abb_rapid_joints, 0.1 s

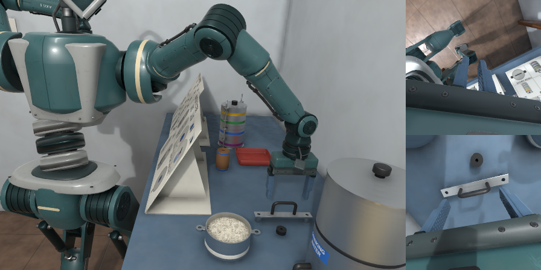R joints 56 143 -113 98 -60 46 -73, -60 -638 93, 1 0 -100, -17 99 0, 92. L joints 137 38 -105 128 -51 81 136, 281 110 321, -1 0 -100, 80 -59 -1, 18. Torso joints 362. Base. Camera -739 -478 521, 92 11 -38, 14 -99 5
T_ROB_R: MoveAbsJ [56.0,142.7,-113.1,98.0,-60.0,45.7,-73.0], vmax, fine, tool0;
T_ROB_R: g_MoveTo 91.6;
T_ROB_L: MoveAbsJ [137.4,37.6,-104.7,128.2,-50.8,81.3,136.0], vmax, fine, tool0;
T_ROB_L: g_MoveTo 17.8;
Set_torso [361.8];
Set_base [0.0,0.0,0.0];

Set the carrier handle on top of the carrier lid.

T_ROB_R: MoveAbsJ [56.1,138.7,-117.7,96.5,-58.4,40.5,-73.8], vmax, fine, tool0;
Set_base [0.1,0.0,0.0];
